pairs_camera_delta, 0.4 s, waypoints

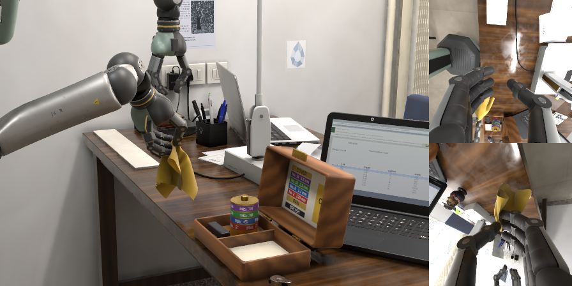R -96 -2 1486, 36 62 70, -93 33 18, 0, tips 0 -8 144, 23 7 146, 0 9 147, -23 7 146. L -118 -147 1724, 0 97 25, 92 -9 37, 22, tips 0 21 145, 23 -19 147, 0 -19 146, -23 -19 146. Base. Camera 529, 0 -97 -24

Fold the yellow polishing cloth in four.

R: position x=-5 y=+3 z=+23 rotation rx=+7.5 ry=+1.8 rz=+16.0 grip=+1 thumb thumb_x=+0 thumb_y=+1 thumb_z=-1 index index_x=+0 index_y=+0 index_z=+0 middle middle_x=+0 middle_y=-2 middle_z=+0 ring ring_x=+0 ring_y=+1 ring_z=-1 | L: position x=+0 y=+0 z=+2 rotation rx=-0.1 ry=+0.0 rz=+0.0 grip=-1 thumb thumb_x=+0 thumb_y=+0 thumb_z=+0 index index_x=+0 index_y=+0 index_z=+0 middle middle_x=+0 middle_y=-1 middle_z=+0 ring ring_x=+0 ring_y=+0 ring_z=+0 | base forward=+0 left=+0 turn_left=+0.0
